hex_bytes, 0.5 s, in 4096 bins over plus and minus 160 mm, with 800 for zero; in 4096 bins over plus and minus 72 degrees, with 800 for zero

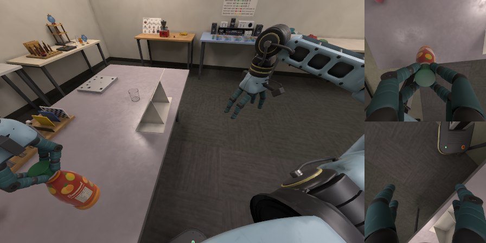R 234 310 386, 0 100 0, -90 0 -43, 112, tips 19 -66 131, 19 66 131, -19 66 131, -19 -66 131. L -308 278 128, 0 100 -1, 28 1 96, 16, tips 19 16 130, 19 -16 130, -19 -12 129, -19 12 130. Base. Camera 1425, 0 71 71, 100 0 0

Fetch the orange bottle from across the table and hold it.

8008008008008008000008008008008008008008008008008008008008027FD800800800800FEF80080080080D8027FF8008008008008008006F286C7E5
